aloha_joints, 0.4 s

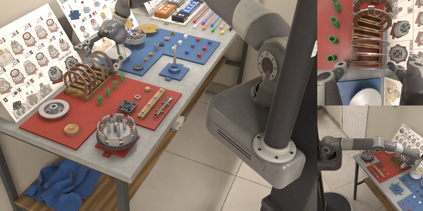R joints 11 75 28 48 -17 66 -54, 821 132 76, 7 46 -89, 83 46 31, 104, tips 0 -67 176, 30 111 168, 0 60 178, -30 118 163. Torso joints 873. Base. Camera -388 689 862, 65 -45 -61, -57 -82 1
[0.185, 1.316, 0.487, 0.830, -0.305, 1.148, -0.948, 0.68, 0.000, -0.067, 0.176, 0.030, 0.111, 0.168, 0.000, 0.060, 0.178, -0.030, 0.118, 0.163, 0.873, 0.000, 0.000, 0.000]

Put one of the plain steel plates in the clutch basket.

[0.192, 1.198, 0.483, 0.898, -0.307, 1.194, -0.925, 0.58, 0.000, -0.053, 0.176, 0.030, 0.109, 0.169, 0.000, 0.040, 0.177, -0.030, 0.105, 0.171, 0.873, 0.000, 0.000, 0.000]
